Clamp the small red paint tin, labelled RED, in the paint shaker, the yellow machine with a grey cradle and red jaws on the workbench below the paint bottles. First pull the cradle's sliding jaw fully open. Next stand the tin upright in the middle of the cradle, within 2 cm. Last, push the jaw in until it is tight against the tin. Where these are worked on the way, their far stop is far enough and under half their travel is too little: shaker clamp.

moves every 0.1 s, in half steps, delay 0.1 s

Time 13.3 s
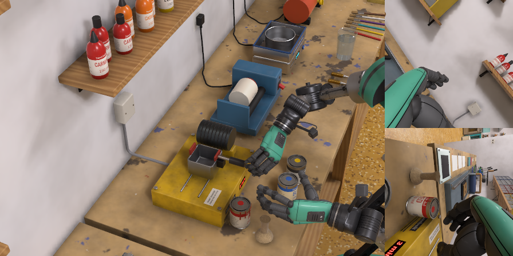C540 R533807563431573505493500400033t514521624i521571625m504567625r488568622l473567609e590811653 L542753493454500589589502546096t515512623i521394624m504394625r487393622l472396602e636821481

R497520421500500492500t500490500i500511500m500515500r500512500l500516500 L500500500
R493520425499500493500r500508500l500510499
R494518443499500493500l501504499
R497512463
R499504482
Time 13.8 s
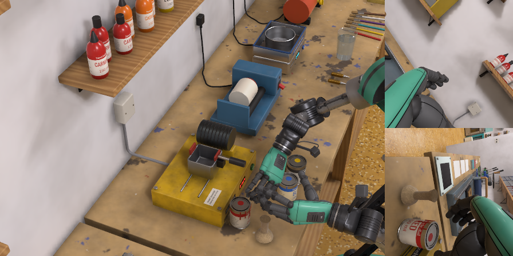C540 R532812544437578505493500400060t515509624i522585625m504584625r488585622l472587610e584815635 L542753493454500589589502546096t515512623i521394624m504394625r487393622l472396602e636821481

L500498500
hold
hold
R490514501t500498500i499502500m500502500r500502500l500502500
R480528503t500492500i499507500m500508500r500508500l501505499
R475538503t500490500i500510500m500510500r500510500l500507498e506504511
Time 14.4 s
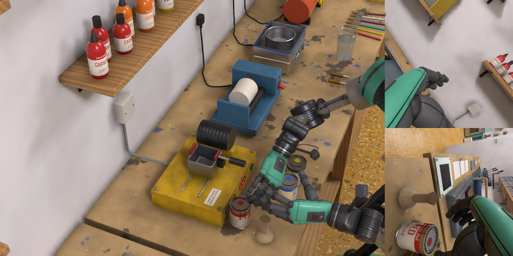C540 R531814543437577504493500400061t515509624i521585625m504585625r487585622l472588609e584815633 L542753493454500589589502546096t515512623i521394624m504394625r487393622l472396602e636821481

R473538501l500506498
R473538501
R476534501l500502499
R482528501
R484522501
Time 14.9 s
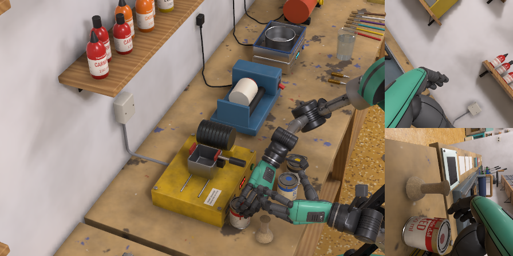C540 R524824543437578505493500400081t515499624i521595625m504595625r487595622l473595607e586817635 L542753493454500589589502546096t515512623i521394624m504394625r487393622l472396602e636821481

R490514501
hold
hold
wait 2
Rt502509500i500495500m500493500r500505500l500504498
Rt502513501i500491501m500492500
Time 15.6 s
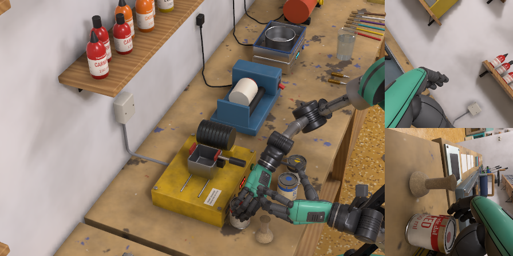C540 R522827544437577504493500400081t515499624i521595625m504595625r487595622l473594608e587817635 L542753493454500589589502546096t515512623i521394624m504394625r487393622l472396602e636821481

Rt502513500i500491500m500493500r500505500
Rt501508500i500491500m500494500
Rt501507500i500492500m500494501
Rt501507500i500491500m500494501
Rm501494500
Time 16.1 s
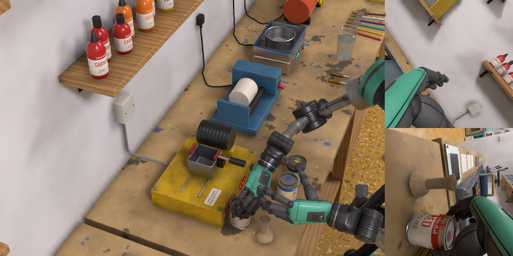C540 R522827544437577504493500400058t517511625i521584626m503584626r487601622l474594607e587817635 L542753493454500589589502546096t515512623i521394624m504394625r487393622l472396602e636821481

Rt501508499i500492499m501493499
Rm501494499
hold
Rt501510500i499494500m500497500
hold
R500496500
R500478500
R501454499
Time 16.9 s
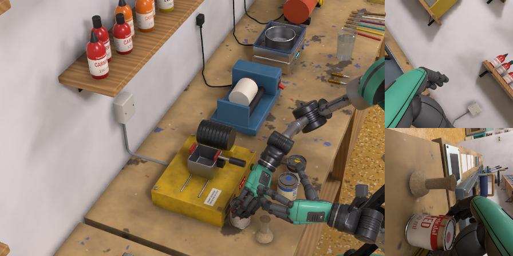C540 R522827544437577505493500400058t517510625i521582626m504583626r487601622l474595607e587817635 L542753493454500589589502546096t515512623i521394624m504394625r487393622l472396602e636821481

R503432500
R503418500
R501408501e469462483
R500406500e467456482
R500404500
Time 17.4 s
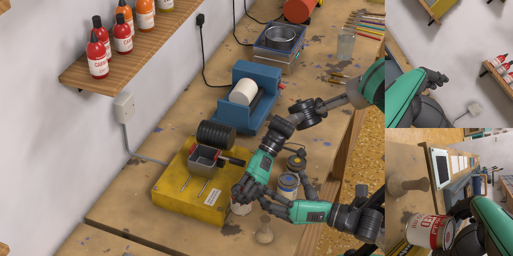C540 R522809544437578504493500400058t518510625i521582626m504582626r487601622l474595607e581811631 L542753493454500589589502546096t515512623i521394624m504394625r487393622l472396602e636821481

R500402503
R496412513
R486430525
R470454547
R459476564
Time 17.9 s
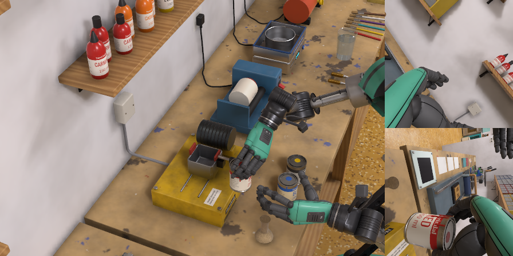C540 R520786546437578504493500400058t518510625i521582626m504582626r487601622l473595607e574800627 L542753493454500589589502546096t515512623i521394624m504394625r487393622l472396602e636821481

R452490576
R448498583
R446502585
R448500583
R450498581
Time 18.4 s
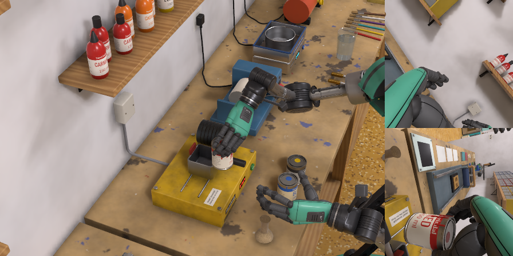C540 R507783566437578504493500400058t518510625i521582626m504582626r487601622l473595607e576798638 L542753493454500589589502546096t515512623i521394624m504394625r487393622l472396602e636821481

R456500572
R466500554
R477498534
R490496516501500501500
hold
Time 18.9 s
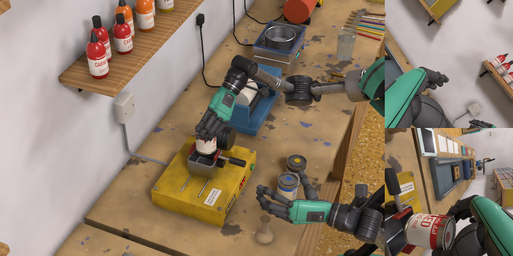C540 R497784583437578504493499400058t518510625i521582626m504582626r487601622l473596607e577796644 L542753493454500589589502546096t515512623i521394624m504394625r487393622l472396602e636821481

R503498500
hold
hold
hold
R501518501
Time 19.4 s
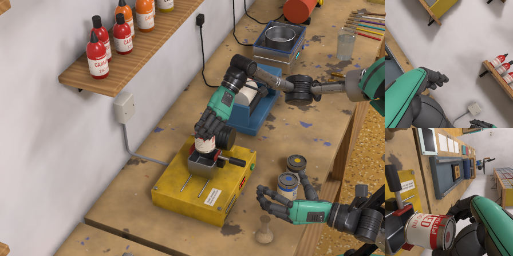C540 R496784584437577504493500400058t518510625i521582626m504582626r487601622l473596607e577796645 L542753493454500589589502546096t515512623i521394624m504394625r487393622l472396602e636821481

R500538503
R500550503
R501554501
R503556500
R503554500
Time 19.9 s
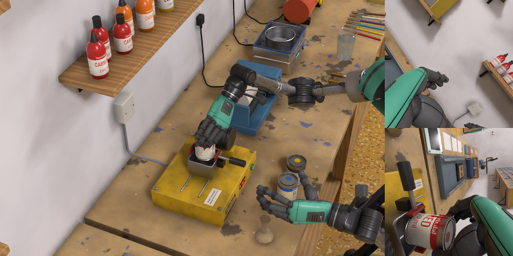C540 R496794584437577504493500400058t519510625i521582626m504582626r487601622l473596606e581801647 L542753493454500589589502546096t515512623i521394624m504394625r487393622l472396602e636821481

R501542499
R500530500
R500522500499500499500
R503520500
R503510500
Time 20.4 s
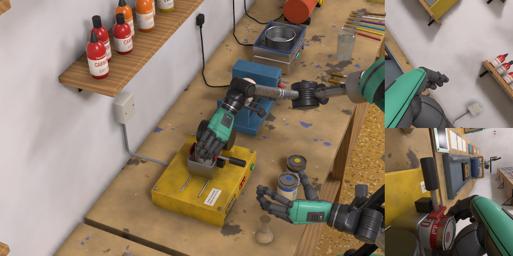C540 R496805584437578504493500400058t519510625i521582626m504582626r487601622l473596606e584806649 L542753493454500589589502546096t515512623i521394624m504394625r487393622l472396602e636821481

hold
R500502500
hold
Rt498492500i500507500m500507500l499503499
Rt498489500i500509500m500509501
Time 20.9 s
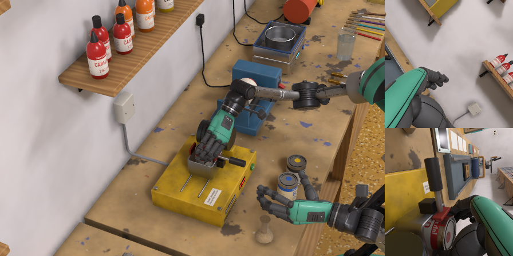C540 R496807584437578504493500400057t518510625i521582626m504582626r487601622l473596606e585806649 L542753493454500589589502546096t515512623i521394624m504394625r487393622l472396602e636821481

Rt498489500i499509500m500509501
Rt498490499i500508499m500508500
Rt499496500m500506499
Rt499499500i500504500
Rt500502500i500501500m500501499
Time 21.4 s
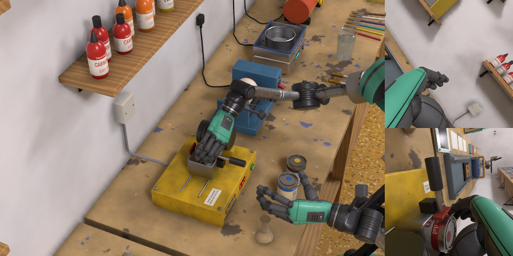C540 R496807584437578504493500400084t515496625i521595625m504595626r487601622l472599605e585806649 L542753493454500589589502546096t515512623i521394624m504394625r487393622l472396602e636821481

hold
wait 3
R504478499
R508460494
R524460484500500503500
R540472472501500504500
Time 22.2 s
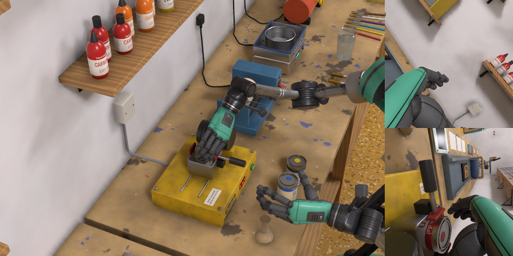C540 R497803584437578504493500400083t515498625i521596625m504596625r487601622l472599605e584805649 L542753493454500589589502546096t515512623i521394624m504394625r487393622l472396602e636821481

R559486458500500506500
R574496446500500506500
R582502441501500507500
R583502439500500508500
R583502439500500508500
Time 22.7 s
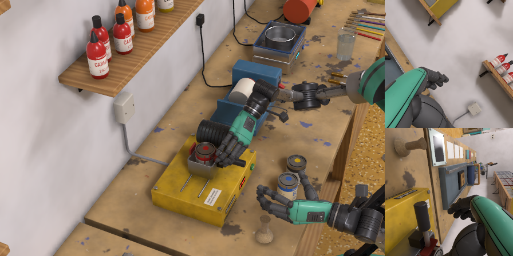C540 R513799572433574505493500400083t515498625i521596625m504596625r487601622l472599605e585808649 L542753493454500589589502546096t515512623i521394624m504394625r487393622l472396602e636821481

R578502442500498506500
R562510449500498506500
R542520460
R518532473
R499538484500500500500
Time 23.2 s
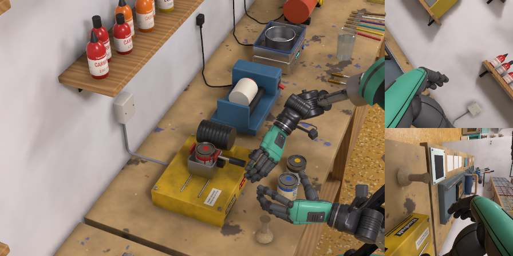C540 R531801557428570504494500400083t515498625i521596625m504596625r487601622l472599605e587813644 L542753493454500589589502546096t515512623i521394624m504394625r487393622l472396602e636821481

R486528497
R479512507
R477502511
R477500511
R476500513t498498500
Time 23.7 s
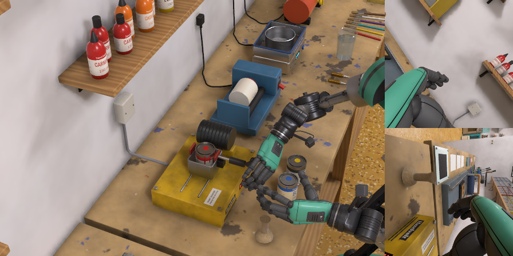C540 R528807556429570504494500400082t517499625i521596625m504596625r487601622l472599605e588815644 L542753493454500589589502546096t515512623i521394624m504394625r487393622l472396602e636821481

R472502514t495496499
R467504516t492493498
R467504516t491492498
Rt490492498 L499500501
R482504510t488491498 L499500501
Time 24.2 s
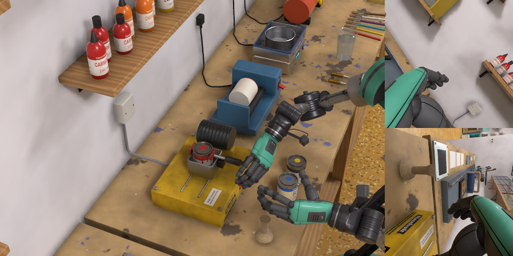C540 R524807558429570505493500400081t520500625i521596625m504596625r487601622l472599605e588814645 L543753493454500589589502546096t515512623i521394624m504394625r487393622l472396602e636821481

R482506510t485490497
Rt483490496
R484506510t483490496
R500504503t483492497
R520500494t484497498
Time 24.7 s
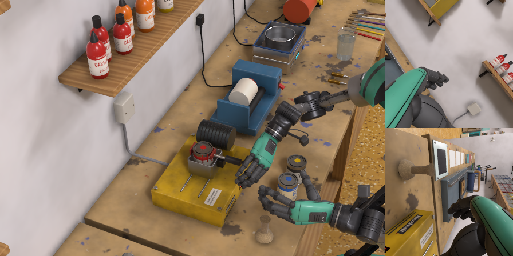C540 R524807558429570505492500400083t520498624i521596625m504596625r487601622l472599605e588814644 L543753493454500589589502546096t515512623i521394624m504394625r487393622l472396602e636821481

R537486486t487502499
R545468480t496505500
R548448477t506501501 L503498500
R542438480t508499501 L501500499
R531446486t507500501
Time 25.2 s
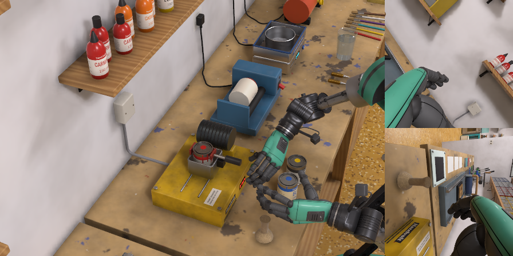C540 R533801554428569505493500400083t507498623i521596625m504596625r487601622l472599605e586814641 L542753494454500589589502546096t515512623i521394624m504394625r487393622l472396602e636821481

R520462492t504501501
R510482496
L501498501
R500498500
Rt501500500
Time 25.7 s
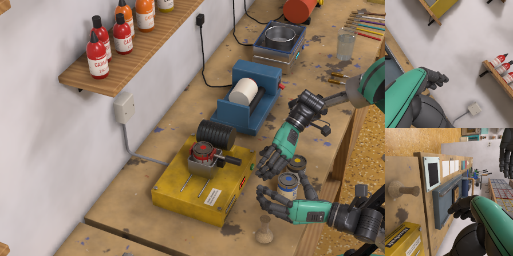C540 R538792552428570504494500400083t514497625i521596625m504596625r487601622l472599605e582811636 L542753494454500589589502546096t515512623i521394624m504394625r487393622l472396602e636821481

hold
hold
L500500500
hold
hold
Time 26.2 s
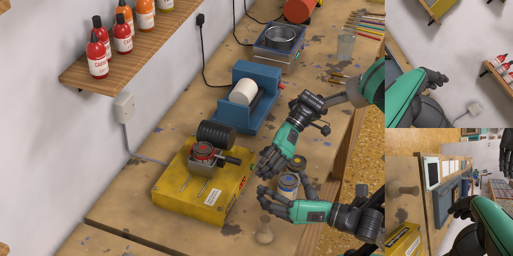C540 R538792552428570504494500400083t515498625i521596625m504596625r487601622l472599605e582811636 L542753493454500589589502546096t515512623i521394624m504394625r487393622l472396602e636821481

hold
hold
hold
hold
hold
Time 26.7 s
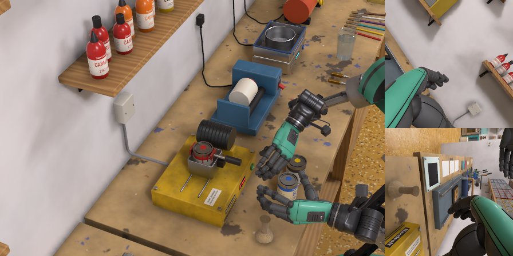C540 R538792552428570504494500400083t515498625i521596625m504596625r487601622l472599605e582811636 L542753493454500589589502546096t515512623i521394624m504394625r487393622l472396602e636821481

done
